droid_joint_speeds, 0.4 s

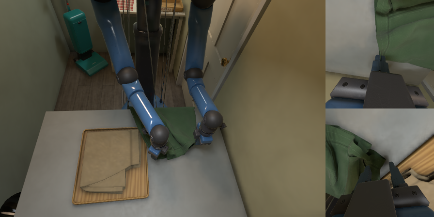R joints -23 33 59 3 -93 -28, 579 6 57, -3 5 -100, 78 -63 -5, 50. L joints 0 21 87 0 -108 -89, 558 213 106, 0 0 -100, -100 0 0, 3. Torso joints 705. Base. Camera 901 -99 937, -55 15 -82, 12 99 10

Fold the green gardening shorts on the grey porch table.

[0.03, -0.02, 0.01, 0.05, 0.01, 0.58, 0.47, 0.00, 0.00, 0.00, 0.00, 0.00, 0.00, 0.99, 0.000, 0.000, 0.000, 0.000]
